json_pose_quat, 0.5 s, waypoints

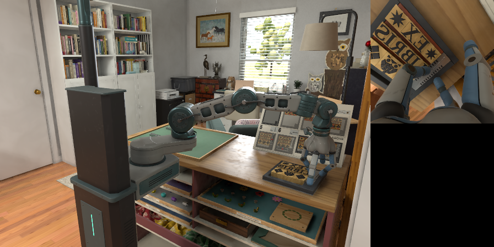R 420 -589 45, 8 -1 -100, -5 -100 0, 18, tips 0 -19 158, 102 0 154, 0 18 157, -101 0 153. Base. Camera -655 -725 500, 78 57 -26, 59 -81 -1
{"arm": {"position": [0.420, -0.589, 0.045], "rotation": [0.002, 0.999, -0.023, 0.042], "gripper": 0.018, "thumb": [0.000, -0.019, 0.158], "index": [0.102, 0.000, 0.154], "middle": [0.000, 0.018, 0.157], "ring": [-0.101, 0.000, 0.153]}, "base": [0.000, 0.000, 0.000]}

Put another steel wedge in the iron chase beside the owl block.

{"arm": {"position": [0.423, -0.540, 0.095], "rotation": [-0.001, 0.999, -0.023, 0.026], "gripper": 0.067, "thumb": [0.000, -0.046, 0.157], "index": [0.121, 0.000, 0.141], "middle": [0.000, 0.048, 0.157], "ring": [-0.121, 0.000, 0.140]}}
